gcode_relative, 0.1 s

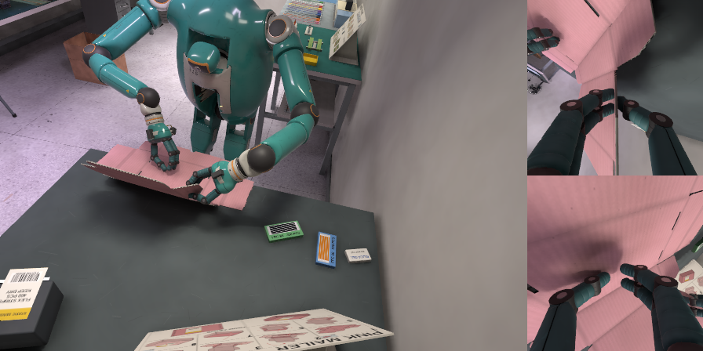R 468 33 826, 41 50 -76, -10 85 51, 14, tips 0 -16 145, 12 15 147, -12 15 147. L 599 210 908, 28 -72 -63, 67 62 -41, 0, tips 0 7 145, 12 -7 146, -12 -6 146. Base. Camera 1112 539 1558, -71 -18 -68, -35 93 12

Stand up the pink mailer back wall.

T1 G91 G1 X0.0 Y0.0 Z0.0 A0.0 B0.0 C0.0 S30.0
T1 M100 (thumb) 0.0 1.3 -0.1
T2 G91 G1 X-11.2 Y-0.7 Z6.6 A2.6 B-3.0 C-5.0 S0.0
